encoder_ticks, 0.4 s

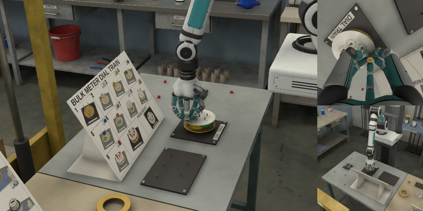R joints -14 39 124 -1 17 16, 455 101 75, 0 0 -100, 100 -1 0, 25, tips 0 -21 147, 19 -7 147, 12 16 146, -12 17 147, -19 -6 147. Torso joints 824. Base. Camera -23 1389 852, 37 -80 -47, -92 -40 -4
1884,2487,3464,2042,2240,2226,25,0,-21,147,19,-7,147,12,16,146,-12,17,147,-19,-6,147,824,0,0,2048

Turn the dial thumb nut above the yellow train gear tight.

1885,2488,3464,2041,2239,1668,25,0,-21,147,19,-7,147,12,16,146,-12,17,147,-20,-6,147,824,0,0,2048
